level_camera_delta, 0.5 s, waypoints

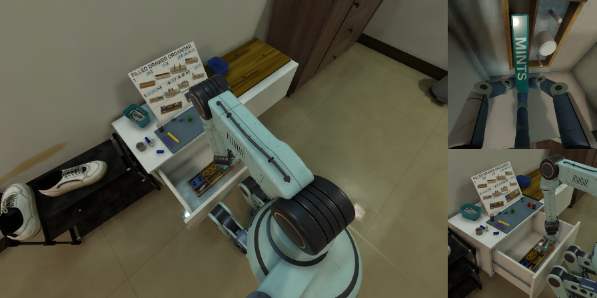R 63 935 442, 26 87 43, -28 -36 89, 14, tips 0 -18 146, 14 9 146, -8 5 143. Base. Camera 1048, 0 89 47, 100 0 0

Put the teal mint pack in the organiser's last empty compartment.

R500504500500500500486t500511495i492488494m502499499 B500500500
